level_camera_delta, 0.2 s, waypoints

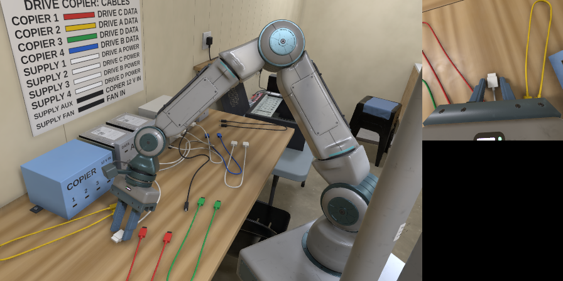R -179 530 528, -29 88 -37, -79 0 61, 33. Base. Camera 548, 3 47 88, 100 -6 0

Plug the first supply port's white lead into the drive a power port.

R501503501 B500500500
